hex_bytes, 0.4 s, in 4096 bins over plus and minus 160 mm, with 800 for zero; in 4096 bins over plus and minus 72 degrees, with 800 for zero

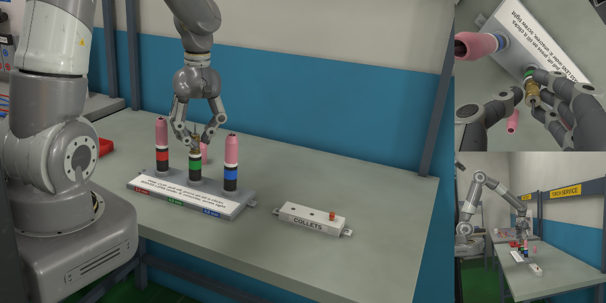R -61 422 1021, 0 100 -1, -97 0 -24, 23, tips 0 -23 176, 30 11 179, 0 23 179, -30 13 178. Camera 570, 1 41 91, 100 -3 0

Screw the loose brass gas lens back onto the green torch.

8258067FE8007F8B85FFF8009087948007827C280077F7D38007857C8
